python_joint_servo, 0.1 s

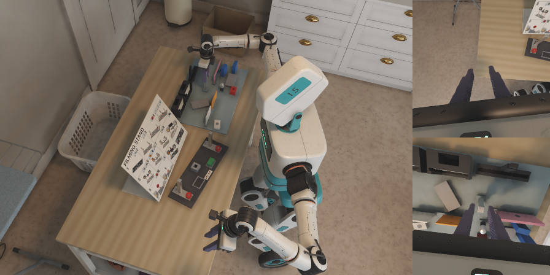R joints 100 96 -99 94 -91 90 20, 335 -588 115, 0 -1 -100, -39 -92 1, 33. L joints 138 80 -98 102 -79 101 13, 429 428 381, 43 -8 -90, -20 -98 -1, 39. Torso joints 335. Base. Camera 507 923 1780, -7 -56 -83, -100 10 2
right.servo_j([1.737, 1.683, -1.735, 1.633, -1.597, 1.570, 0.352])
right.gripper.move(0.033)
left.servo_j([2.415, 1.401, -1.715, 1.787, -1.371, 1.770, 0.226])
left.gripper.move(0.039)
torso.move(0.335)
base.move(0.000, 0.000, 0.000)

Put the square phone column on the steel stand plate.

right.servo_j([1.698, 1.682, -1.767, 1.634, -1.598, 1.497, 0.352])
